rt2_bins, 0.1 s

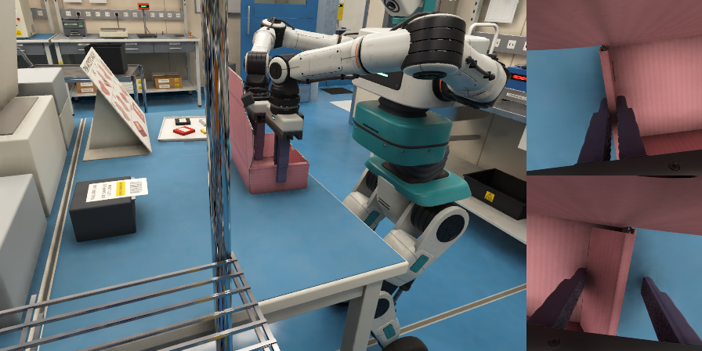R 458 -111 20, 0 -2 -100, -1 -100 2, 75. L 459 113 42, 0 0 -100, -2 -100 0, 9. Base. Camera 746 837 431, -28 -85 -45, -95 30 3

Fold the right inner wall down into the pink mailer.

0 128 124 131 127 122 145 106 128 128 128 128 128 128 243 128 128 128
